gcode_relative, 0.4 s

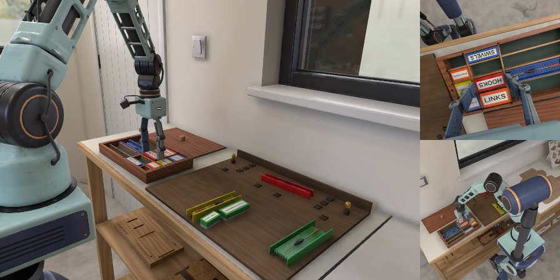R 428 263 54, 0 0 -100, -4 100 0, 80. Base. Camera -46 -588 433, 61 72 -34, 76 -65 1

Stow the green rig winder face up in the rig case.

G91 G1 X0.2 Y-0.1 Z2.6 A0.0 B0.0 C0.0 S92.8
